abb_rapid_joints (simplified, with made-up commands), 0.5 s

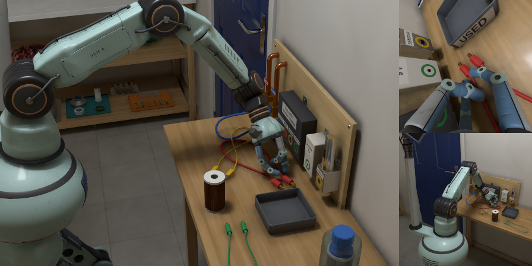R joints 2 54 82 115 -48 121, 590 -196 36, 12 -69 -72, -24 68 -69, 24, tips 0 26 111, 15 9 147, -15 9 146. Torso joints 277. Base. Camera -28 -1247 920, 28 80 -53, 93 -35 -3
MoveAbsJ [2.3,53.6,81.5,115.3,-48.5,121.4], v10, fine, tool0;
g_MoveTo 24.2;
Set_thumb [0.0,25.7,111.1];
Set_index [15.1,8.9,146.5];
Set_middle [-14.7,8.7,146.4];
Set_torso [277.3];
Set_base [0.0,0.0,0.0];

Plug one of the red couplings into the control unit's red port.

MoveAbsJ [2.7,56.1,79.7,114.7,-48.3,122.3], v40, fine, tool0;
g_MoveTo 24.6;
Set_thumb [0.0,25.5,110.3];
Set_index [15.2,9.0,146.5];
Set_middle [-15.4,9.0,146.4];
